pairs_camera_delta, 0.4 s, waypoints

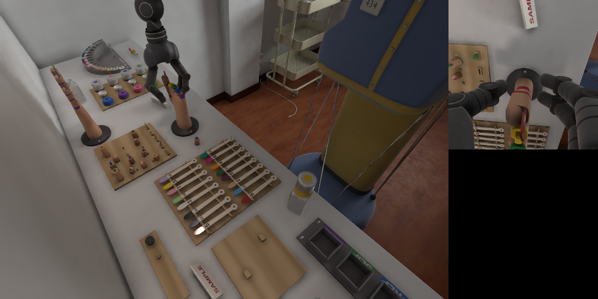R -186 -195 809, 7 74 67, 80 -44 41, 47, tips 0 -35 177, 15 34 178, -15 34 178. Base. Camera 1365, -5 -66 -75

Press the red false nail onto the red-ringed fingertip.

position x=+3 y=+5 z=+0 rotation rx=-2.0 ry=+1.3 rz=-1.0 grip=+1 thumb thumb_x=+0 thumb_y=+0 thumb_z=+0 index index_x=+0 index_y=+0 index_z=+0 middle middle_x=+0 middle_y=+0 middle_z=+0 | base forward=+0 left=+0 turn_left=+0.0
